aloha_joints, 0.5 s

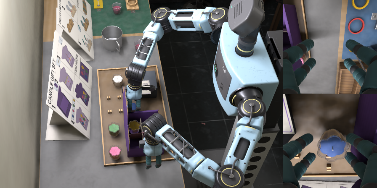R joints 64 36 -84 102 64 -83 -24, 452 -112 62, 7 0 -100, 0 100 0, 51, tips 19 -34 131, 19 33 131, -19 34 131, -19 -34 131. L joints 78 65 -76 119 86 -94 -37, 417 249 196, 0 0 -100, -1 100 0, 50, tips 19 33 131, 19 -33 131, -19 -33 131, -19 33 131. Torso joints 751. Base. Camera 588 1081 1663, -9 -61 -79, -99 11 2
[1.354, 1.141, -1.334, 2.075, 1.508, -1.642, -0.644, 0.44, 0.019, 0.033, 0.131, 0.019, -0.033, 0.131, -0.019, -0.033, 0.131, -0.019, 0.033, 0.131, 1.123, 0.635, -1.466, 1.779, 1.122, -1.456, -0.423, 0.46, 0.019, -0.034, 0.131, 0.019, 0.033, 0.131, -0.019, 0.034, 0.131, -0.019, -0.034, 0.131, 0.751, 0.000, 0.000, 0.000]

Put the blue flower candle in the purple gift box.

[1.355, 1.141, -1.334, 2.075, 1.509, -1.642, -0.645, 0.45, 0.019, 0.033, 0.131, 0.019, -0.033, 0.131, -0.019, -0.033, 0.131, -0.019, 0.033, 0.131, 1.124, 0.633, -1.467, 1.778, 1.120, -1.458, -0.420, 0.31, 0.019, -0.026, 0.131, 0.019, 0.024, 0.131, -0.019, 0.026, 0.131, -0.019, -0.025, 0.131, 0.751, 0.000, 0.000, 0.000]
